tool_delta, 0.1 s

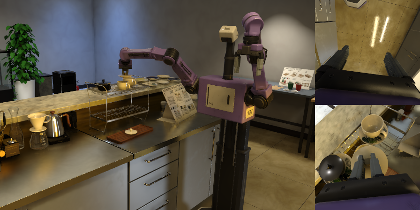R -229 347 2211, -9 72 69, 99 0 13, 19. L 409 192 1345, 0 100 0, 74 0 -67, 94. Base. Camera 773, 1 26 97, 100 -3 0

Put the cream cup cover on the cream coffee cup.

R554514547498501502481 B500500500
